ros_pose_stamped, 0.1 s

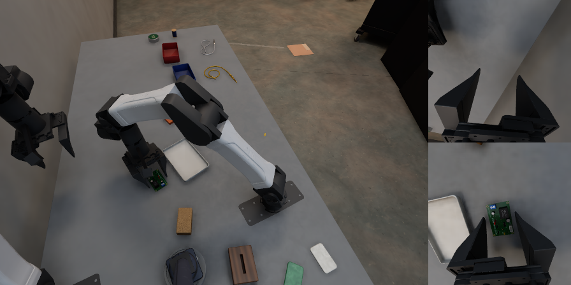R 276 -7 16, -28 -7 -96, -20 98 -2, 60. L 386 217 131, 0 -5 -100, 0 100 -5, 75. Camera -93 -32 637, 54 -26 -80, -43 -90 0
right_pose: {position: {x: 0.2763, y: -0.0073, z: 0.0159}, orientation: {x: 0.099, y: -0.985, z: 0.022, w: 0.142}}
right_gripper: {position: 0.0597}
left_pose: {position: {x: 0.3856, y: 0.2168, z: 0.1312}, orientation: {x: 0.001, y: 1.000, z: -0.026, w: 0.000}}
left_gripper: {position: 0.0750}

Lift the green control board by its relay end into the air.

right_pose: {position: {x: 0.2735, y: -0.0124, z: 0.0347}, orientation: {x: 0.096, y: -0.987, z: 0.012, w: 0.130}}
right_gripper: {position: 0.0593}
left_pose: {position: {x: 0.3819, y: 0.2100, z: 0.1288}, orientation: {x: 0.039, y: 0.999, z: -0.022, w: -0.002}}
